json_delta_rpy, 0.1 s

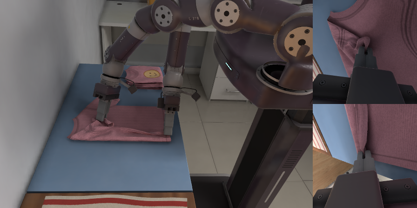R 293 47 804, 8 62 -78, 0 -78 -62, 4. L 529 -16 810, 22 40 -89, -43 -78 -46, 4. Base. Camera 410 660 1391, -9 -79 -60, -100 5 7

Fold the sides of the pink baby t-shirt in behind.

{"right": {"position": {"x": 0.4, "y": -0.2, "z": -0.1}, "rotation": {"roll": 0.2, "pitch": 0.0, "yaw": 0.0}, "grip": 0.00}, "left": {"position": {"x": 0.0, "y": -0.2, "z": -0.6}, "rotation": {"roll": 0.1, "pitch": -0.1, "yaw": -0.2}, "grip": 0.06}}
